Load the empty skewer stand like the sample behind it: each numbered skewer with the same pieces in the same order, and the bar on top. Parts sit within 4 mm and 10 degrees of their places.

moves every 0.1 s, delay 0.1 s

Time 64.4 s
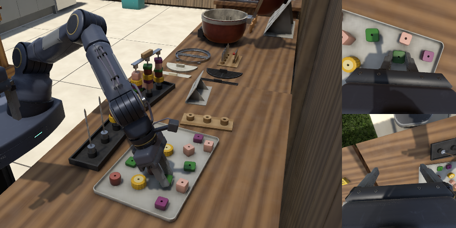C532 R404596386500600500549500587110e327530400 L495649408541591490477500403033e437569477

L478461532500502500500
L474463539500503500500
L472465543
L472468542500502501500
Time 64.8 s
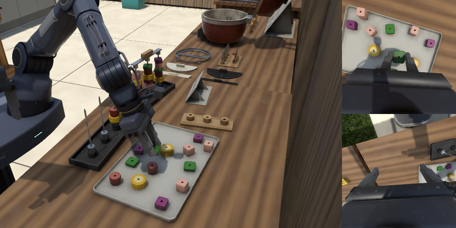C532 R404595387500600500549500587110e327530400 L486634422541590489474500404033e431552491

L471468544500503501500
L470470544
L469470545500502500500
L470471545501503500500
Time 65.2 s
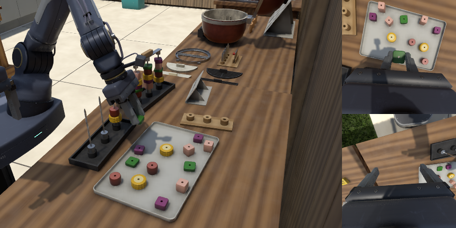C532 R404595386500600500549500587110e327530400 L473621440541590487471499404033e421538511

L470471545501503501500
L470473545500502501500
L469476545500502500500
L471483542501502500500
